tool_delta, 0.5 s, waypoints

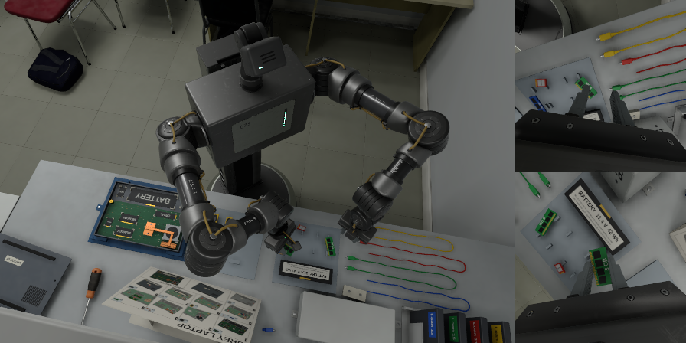R 102 1148 264, 25 95 -21, -59 -2 -80, 28. L 326 1134 302, 0 100 -4, 77 -3 -64, 38. Base. Camera 1239, 0 90 44, 100 0 0

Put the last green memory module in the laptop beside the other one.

R487536484499499500472 L474502519524512458500
